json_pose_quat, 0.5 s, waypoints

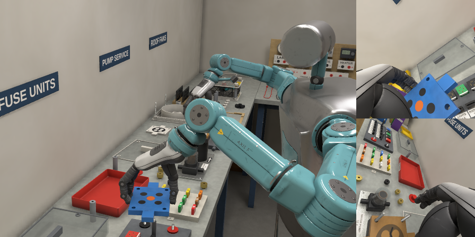R 408 -384 200, 1 2 -100, 79 62 1, 96, tips 15 -12 123, 24 105 124, 6 106 125. L 535 373 250, 0 0 -100, -100 0 0, 78, tips 15 -2 124, 24 -95 126, 7 -96 125. Base. Camera 477 1170 699, 1 -95 -32, -100 -2 4
{"right": {"position": [0.408, -0.384, 0.200], "rotation": [0.001, -0.436, -0.900, -0.009], "gripper": 0.096, "thumb": [0.015, -0.012, 0.123], "index": [0.024, 0.105, 0.124], "middle": [0.006, 0.106, 0.125]}, "left": {"position": [0.535, 0.373, 0.250], "rotation": [0.003, -0.706, 0.709, -0.001], "gripper": 0.078, "thumb": [0.015, -0.002, 0.124], "index": [0.024, -0.095, 0.126], "middle": [0.007, -0.096, 0.125]}, "base": [0.000, 0.000, 0.000]}

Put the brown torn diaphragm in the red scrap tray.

{"right": {"position": [0.402, -0.391, 0.184], "rotation": [0.000, -0.138, -0.990, -0.009]}, "left": {"gripper": 0.064, "thumb": [0.016, -0.024, 0.124], "index": [0.023, -0.085, 0.127], "middle": [0.006, -0.085, 0.125]}}
